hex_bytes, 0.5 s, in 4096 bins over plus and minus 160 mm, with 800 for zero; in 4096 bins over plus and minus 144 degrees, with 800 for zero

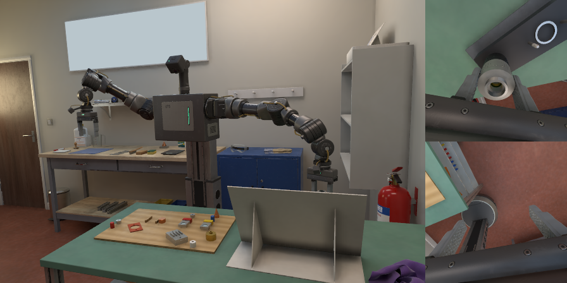R -679 167 1700, 0 100 0, -88 0 48, 110. L 432 420 1249, 0 100 0, -69 0 72, 52. Base. Camera 557, -1 14 99, 100 4 0

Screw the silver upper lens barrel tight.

8008008008008008000007FD7FD80280080084E6C7800800800
